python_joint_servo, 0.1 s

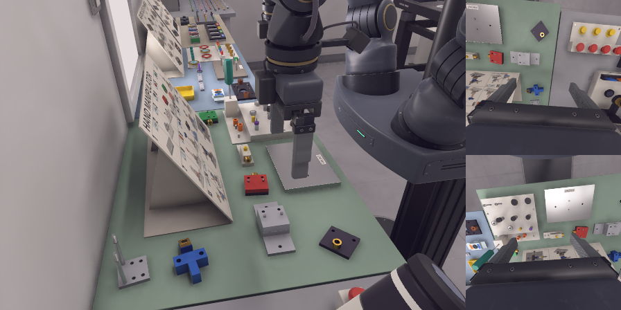R joints -31 22 0 110 -20 61 42, 371 -67 1017, 0 0 -100, 0 100 0, 110. L joints 7 18 -3 89 -20 71 -4, 458 343 1049, 0 0 -100, 0 100 0, 110. Torso joints 526. Base. Camera 587 753 1323, -10 -82 -56, -99 14 -4
right.servo_j([-0.537, 0.377, -0.008, 1.915, -0.343, 1.058, 0.730])
right.gripper.move(0.110)
left.servo_j([0.125, 0.309, -0.049, 1.553, -0.349, 1.239, -0.063])
left.gripper.move(0.110)
torso.move(0.526)
base.move(0.000, 0.000, 0.000)

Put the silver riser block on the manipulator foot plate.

right.servo_j([-0.539, 0.369, -0.009, 1.910, -0.340, 1.071, 0.726])
left.servo_j([0.124, 0.304, -0.044, 1.546, -0.350, 1.252, -0.061])
torso.move(0.509)
